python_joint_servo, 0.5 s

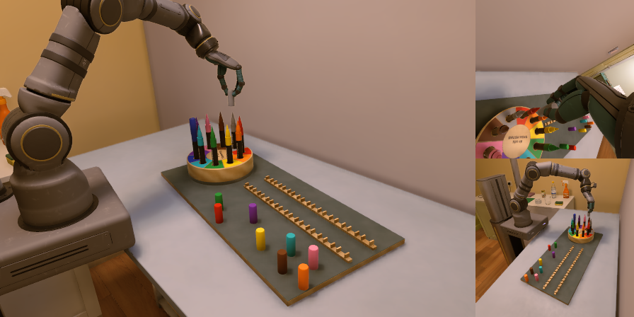R joints -5 30 30 80 127 -75 -84, 544 131 236, -1 0 -100, 64 -77 0, 9, tips 13 28 104, 18 48 105, 3 51 105. Torso joints 552. Base. Camera 63 -745 474, 44 80 -40, 86 -51 -7
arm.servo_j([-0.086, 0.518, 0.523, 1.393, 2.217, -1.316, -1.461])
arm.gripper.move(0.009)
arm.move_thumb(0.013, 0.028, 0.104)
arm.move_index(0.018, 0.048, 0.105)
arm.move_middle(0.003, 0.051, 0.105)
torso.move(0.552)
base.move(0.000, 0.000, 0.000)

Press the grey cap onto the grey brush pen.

arm.servo_j([-0.146, 0.612, 0.516, 1.301, 2.180, -1.339, -1.430])
arm.gripper.move(0.000)
arm.move_thumb(0.014, 0.038, 0.101)
arm.move_index(0.018, 0.043, 0.104)
arm.move_middle(0.003, 0.047, 0.104)
